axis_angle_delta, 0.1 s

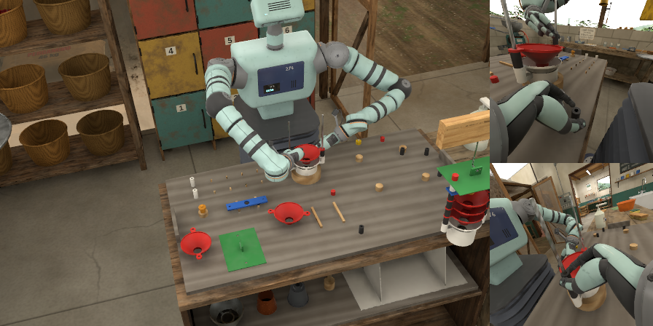R 410 -64 153, -88 0 -47, 0 100 0, 4, tips 13 27 104, 13 51 105, 5 37 56. L 283 60 43, -54 -54 -64, -70 71 0, 16, tips 13 -19 104, 13 -60 105, 5 -36 62. Base. Camera 1873 -493 1306, -78 14 -62, 24 97 -8

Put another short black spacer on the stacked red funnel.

right position: 0.0 0.0 0.0; gripper: 0.5; thumb: 0.0 -0.1 0.0; index: 0.0 0.1 0.0; middle: 0.0 0.0 0.0
left position: 0.0 -0.1 0.0; gripper: 0.3; thumb: 0.0 -0.7 0.0; index: 0.0 0.9 0.0; middle: 0.0 0.0 -0.1
